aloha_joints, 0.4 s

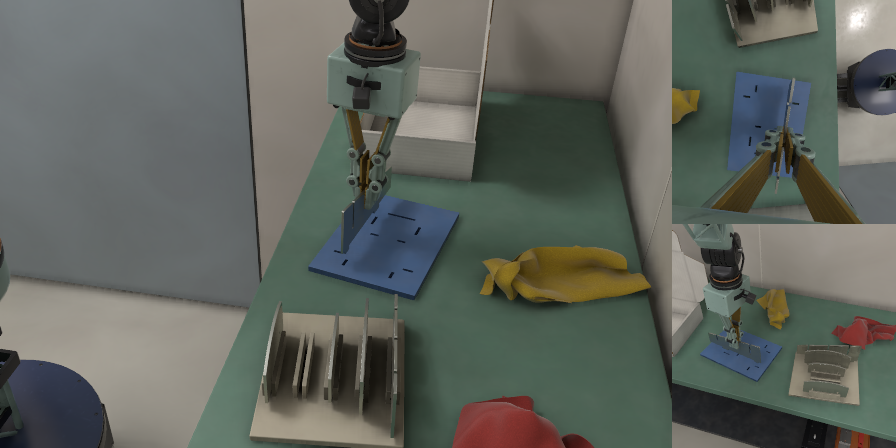R joints -10 44 102 0 34 111, 794 129 96, -2 0 -100, -98 21 2, 3. Torso joints 162. Camera 937 -884 743, -15 81 -57, 98 19 1
[-0.166, 0.773, 1.788, 0.008, 0.600, 1.946, 0.02, 0.162]

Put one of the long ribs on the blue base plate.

[-0.162, 0.784, 1.797, 0.023, 0.572, 1.929, 0.00, 0.162]
